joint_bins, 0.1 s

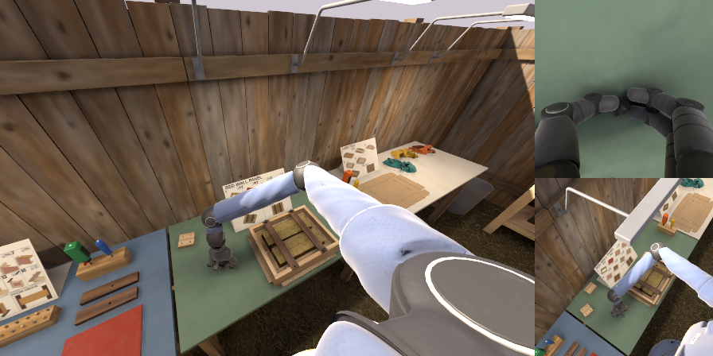R joints 70 26 -105 97 -68 -21 101, 651 -66 2, 0 0 -100, 54 84 0, 11, tips 0 -19 158, 15 14 159, -15 16 160. Torso joints 901. Base. Camera 135 -46 931, 71 -38 -60, -47 -88 0

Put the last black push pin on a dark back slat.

129 128 128 129 127 128 129 13 128 128 128 128 127 128 128 127 128 128 128 128 128
